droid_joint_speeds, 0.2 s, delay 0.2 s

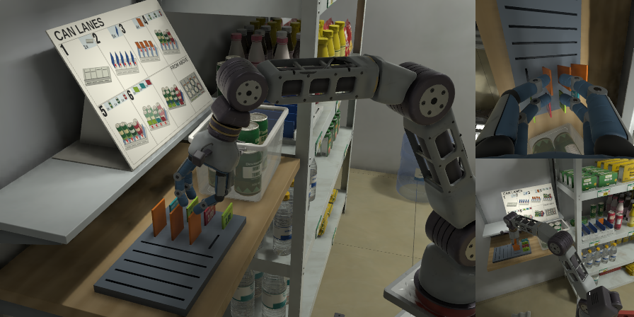R joints 23 21 66 -7 73 41, 893 -281 100, 27 -24 -93, 40 -85 34, 13, tips 19 -14 147, 18 15 147, -18 15 147, -18 -14 147. Torso joints 95. Base. Camera 1387 407 600, -59 -68 -44, -75 66 -1

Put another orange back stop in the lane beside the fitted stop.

[-0.01, 0.00, 0.14, -0.01, -0.13, 0.02, 0.90, 0.000, 0.000, 0.000, 0.000, 0.000, 0.000, 0.000, 0.000, 0.000, 0.000, 0.000, 0.000, 0.000, 0.000, 0.000, 0.00]
